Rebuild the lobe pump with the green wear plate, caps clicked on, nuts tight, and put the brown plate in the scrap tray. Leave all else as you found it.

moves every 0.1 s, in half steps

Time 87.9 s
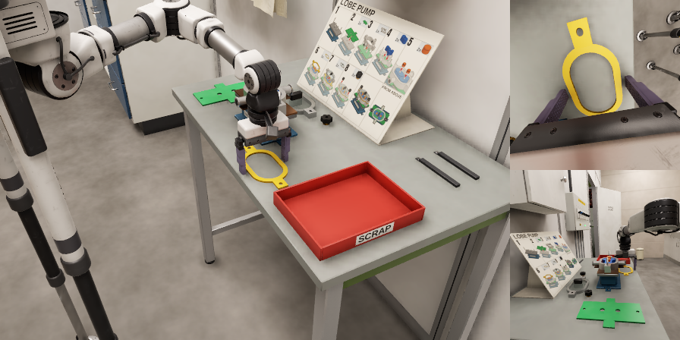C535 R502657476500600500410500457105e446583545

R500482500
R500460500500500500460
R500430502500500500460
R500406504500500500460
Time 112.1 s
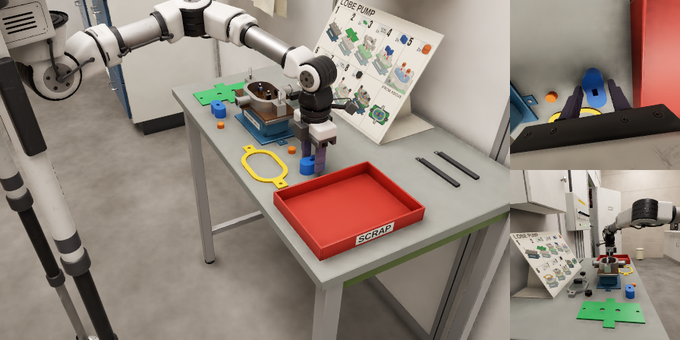C535 R531654472500600500543500410046e462578527

R500484500
R498464502500502500500
R496438508500508500500
R491422515500516502540
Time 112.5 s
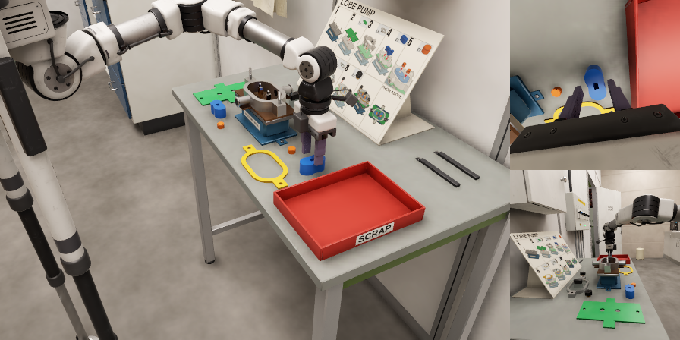C535 R531647473500600500541500409046e461574528

R480426537500536502540
R468444562500556500540
R459458580500572500540
R455462585500582500540
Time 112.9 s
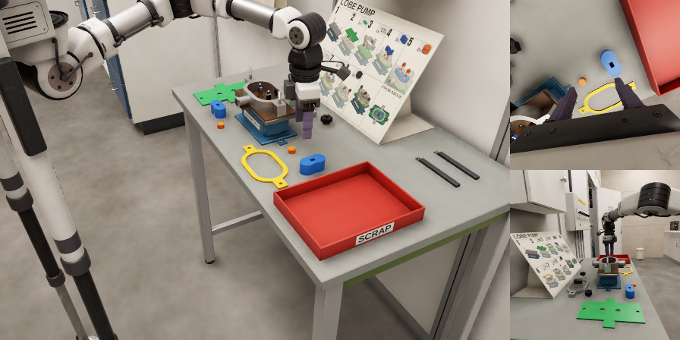C535 R526634482501600500512500401070e451568537

R453464589500584502527
R453466589500584502500
R455466589500584502500
R455466587500584502500
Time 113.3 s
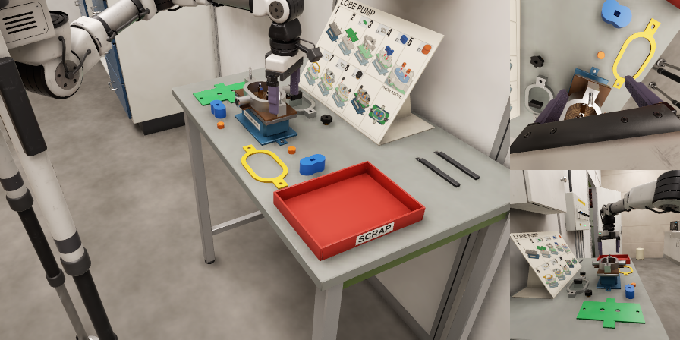C535 R515626504500600500445500417104e436567548

R459470580500576500500
R464480568500566500500
R475506549500548502500
R486532531500528502500
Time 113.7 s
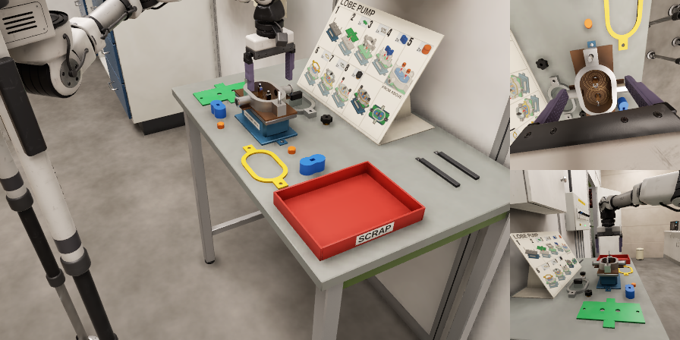C535 R507622518500600500412500452104e425569555

R493552514500512500500
R498558504
R500548500
R500532500502500500460
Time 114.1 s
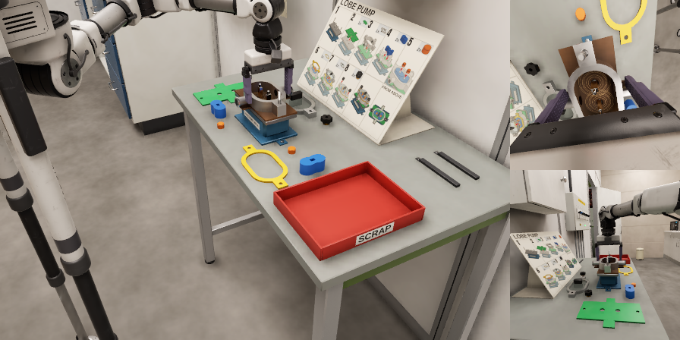C535 R506633520500600500410500457104e424575557

R500516500500500500460e502516502
R500506500500500500460
hold
R500498500500500500460
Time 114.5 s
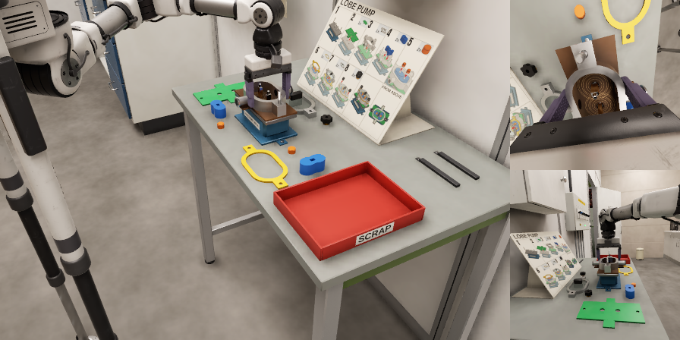C535 R506635520500600500410500457092e424576557

R500498498500500500490
R500498498500500500490
R500498498500500500490
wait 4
R500486500
R500470500
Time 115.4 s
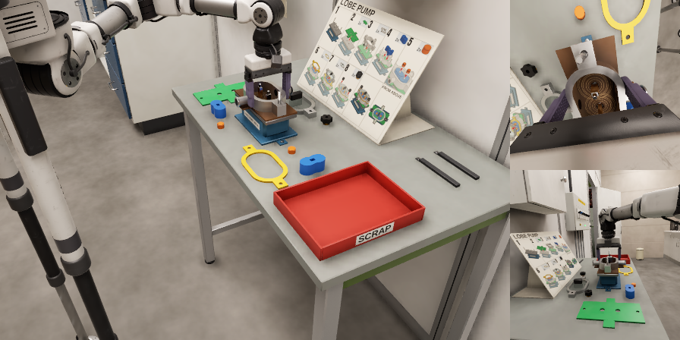C535 R506635520500600500410500457092e424576557

R500456500
R500448500
R500442500
R500442500
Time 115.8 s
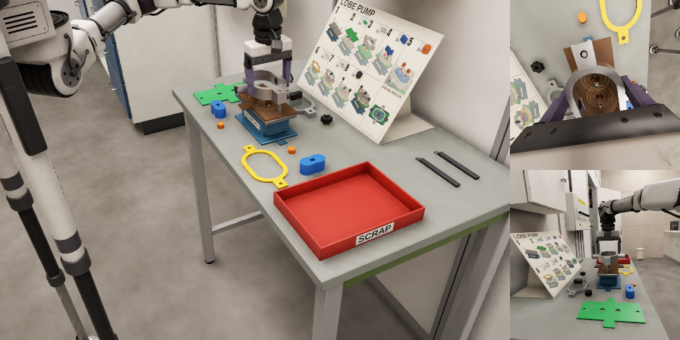C535 R507625520500600499410500457092e424572556

R498446500
R498450498
R500450498
R502450498
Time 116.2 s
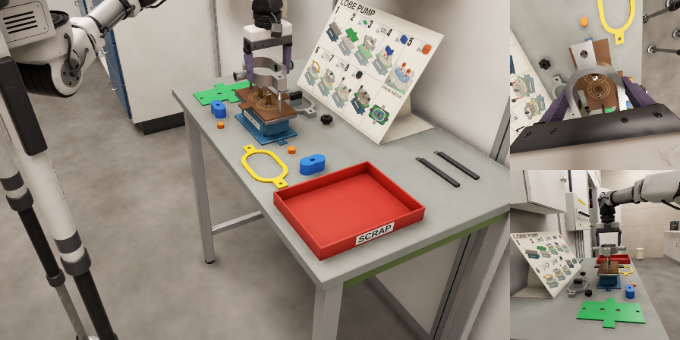C535 R507616520500600499410500457092e424568555

R515450491
R529454480
R556474463
R577496451
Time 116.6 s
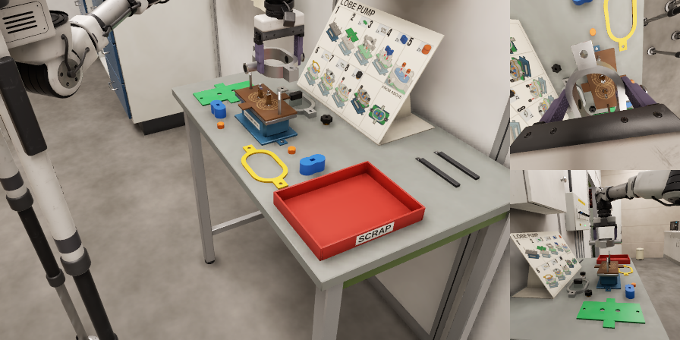C535 R516610514500600499410500457092e431564551

R590508443
R592512441
R588520443
R583532447
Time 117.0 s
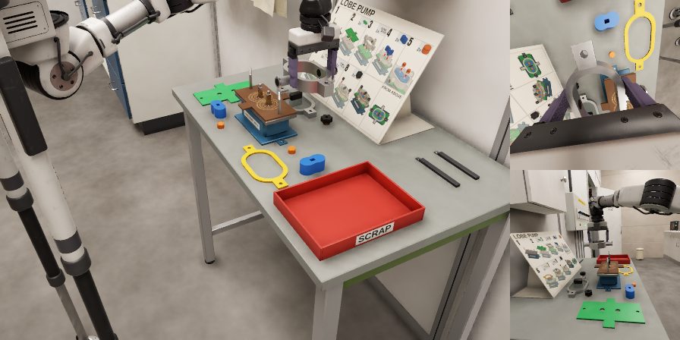C535 R535616502500600499410499457092e450566538

R575552454
R560570462
R542588474
R525596485
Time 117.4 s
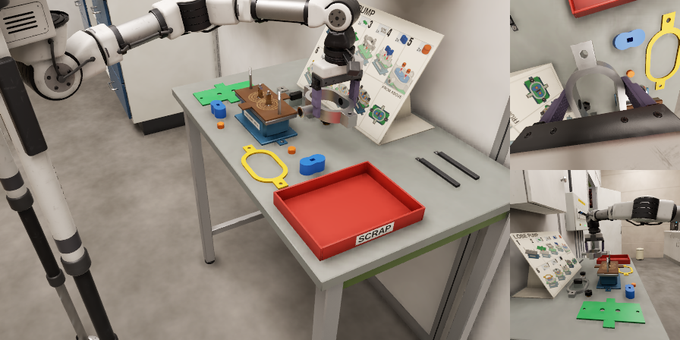C535 R547633495500600499410499457092e461575527

R510598497
R502590500
R498568502502500500500
R498544502
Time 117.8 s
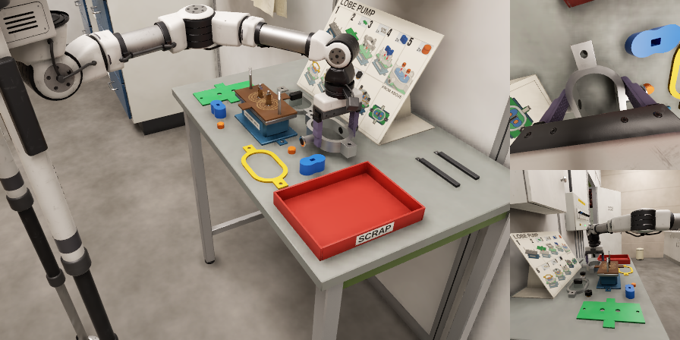C535 R547652494500600499410500457092e463585527

R498524502
R498514500
R498504500
hold
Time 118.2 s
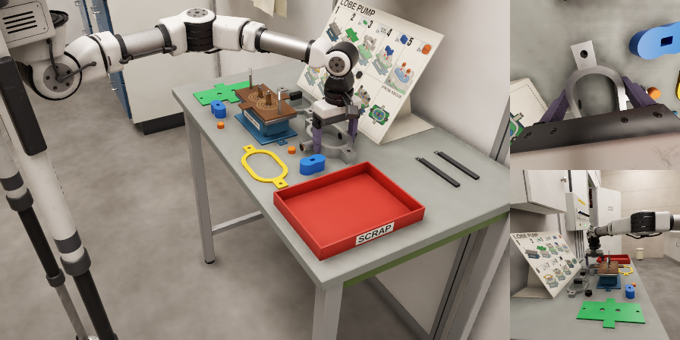C535 R547656494500600500410500457092e464587526

hold
R498506500500500500514
hold
hold
hold
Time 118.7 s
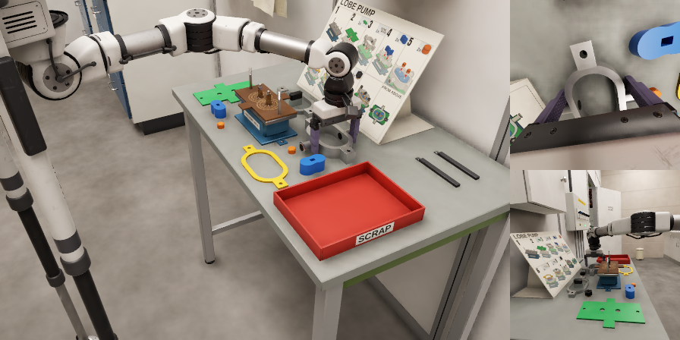C535 R547656494500600500410500457106e464588526

hold
hold
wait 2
R500482500
R500460500
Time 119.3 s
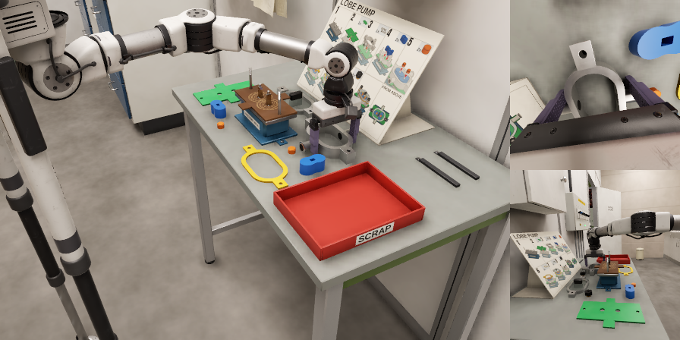C535 R547655494500600500410500457106e463587527

R500428500
R498404500500500500497
R486394507
R469396518
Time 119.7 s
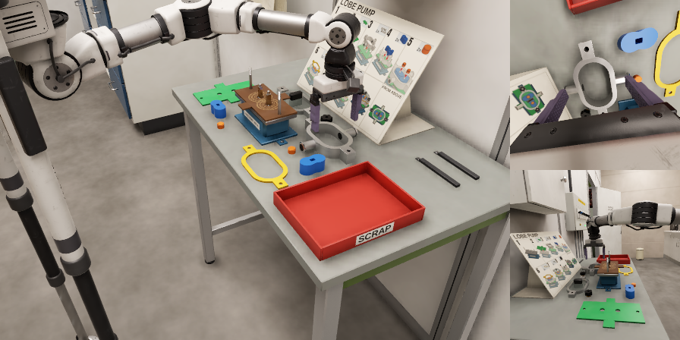C535 R546637495500600500410500457103e462578528

R448410533
R431428542
R417454551
R408474557
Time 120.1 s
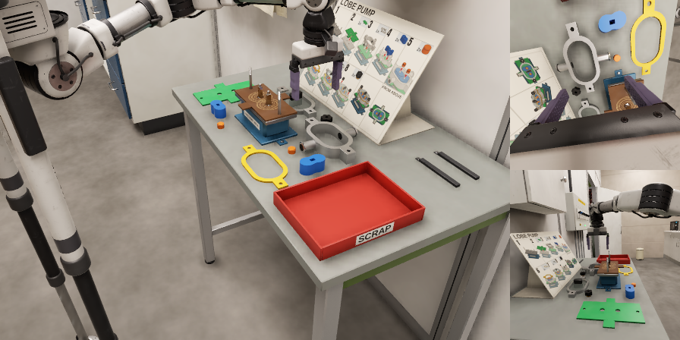C535 R532621503501600500410501457103e449569539

R402490560
R404502560
R415528553e419520553
R429556544
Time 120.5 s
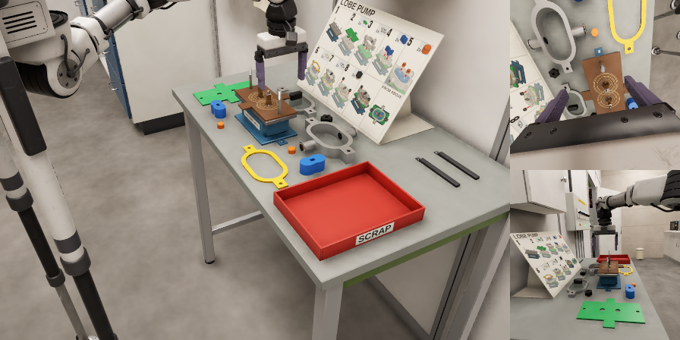C535 R515620514501600500410501457103e430569552

R456574527
R481576513
R494558504
R498538500
